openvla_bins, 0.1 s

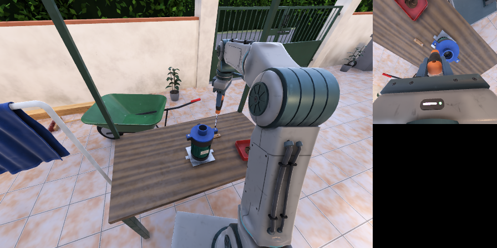R 160 -107 646, 2 73 68, -50 60 -62, 31. Base. Head 7 42. Camera 750, 0 -74 -67

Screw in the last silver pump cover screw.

128 128 127 128 95 97 0 128 128 128 128 128
